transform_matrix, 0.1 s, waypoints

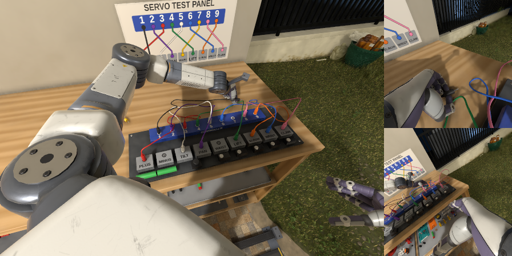R 425 -143 106, -21 82 -53, 98 15 -15, 96, tips 15 -12 123, 21 106 124, 4 106 125, -13 107 122, -28 104 102. L 723 277 -3, 24 -41 -88, -87 -50 0, 3, tips 18 -33 106, 19 -59 108, 6 -43 74, -10 -40 66, -21 -40 59. Base. Head 40 50. Camera 108 49 524, 49 41 -77, 64 -77 0
right matrix: 0.042 0.977 -0.207 0.425 0.549 0.151 0.822 -0.143 0.835 -0.148 -0.531 0.106; gripper: 0.096; thumb: 0.015 -0.012 0.123; index: 0.021 0.106 0.124; middle: 0.004 0.106 0.125; ring: -0.013 0.107 0.122; little: -0.028 0.104 0.102
left matrix: 0.441 -0.866 0.237 0.723 -0.763 -0.501 -0.409 0.277 0.473 -0.001 -0.881 -0.003; gripper: 0.003; thumb: 0.018 -0.033 0.106; index: 0.019 -0.059 0.108; middle: 0.006 -0.043 0.074; ring: -0.010 -0.040 0.066; little: -0.021 -0.040 0.059
base: 0.000 0.000 0.000
head: 0.696 0.874

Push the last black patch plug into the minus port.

right matrix: 0.042 0.977 -0.210 0.425 0.555 0.152 0.818 -0.143 0.831 -0.151 -0.536 0.106
left matrix: 0.443 -0.865 0.235 0.724 -0.763 -0.502 -0.407 0.277 0.470 0.002 -0.883 -0.007; gripper: 0.000; thumb: 0.017 -0.034 0.106; index: 0.019 -0.055 0.108; middle: 0.006 -0.044 0.074
head: 0.694 0.873
